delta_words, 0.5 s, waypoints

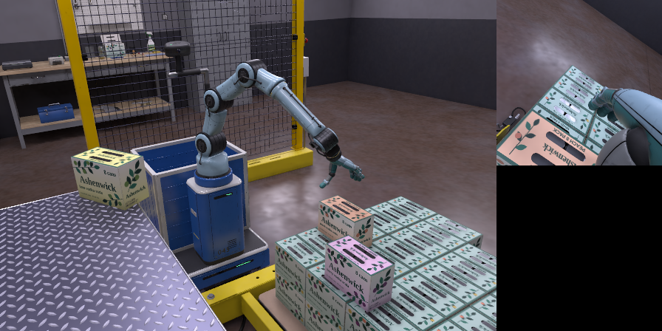R 358 745 1558, -8 100 3, 84 5 53, 114, tips 18 -37 129, 25 149 130, 5 149 131, -15 150 127, -35 145 104. Camera 1485, -2 38 92, 100 4 0

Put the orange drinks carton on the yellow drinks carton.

R right 27 down 97 away 16 tipaway 0t500500500i500500500m500500500r500499499l500501499
